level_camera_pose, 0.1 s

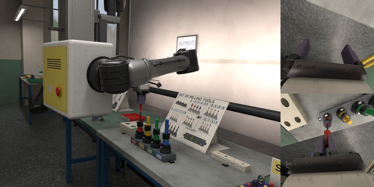R 13 217 1310, 0 100 0, 39 0 -92, 11. L -285 340 1414, 0 100 0, 62 0 -79, 94. Base. Camera 458, 0 13 99, 100 -4 0
R503554577500600500539500408011 L429585603500600500562500421094 B500500500

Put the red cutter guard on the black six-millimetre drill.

R503555577500600500539500408006
